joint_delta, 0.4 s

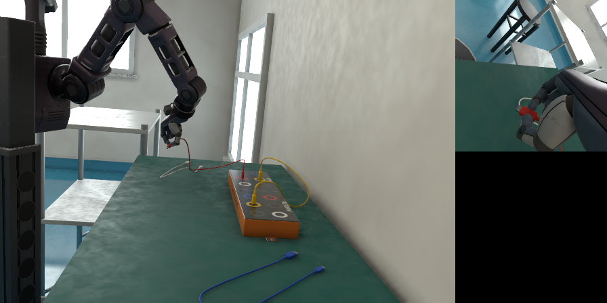R joints 18 145 -84 119 7 54 29, 148 -422 137, 12 -7 -99, 46 89 0, 2, tips 16 28 90, 15 48 92, 5 38 53, -8 36 47, -18 35 42. Torso joints 586. Base. Camera -920 -978 376, 92 33 -20, 35 -93 9

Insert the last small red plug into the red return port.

R636493411407545479433498t502522484i505479482m500500500r500499500l500500500 B500500500
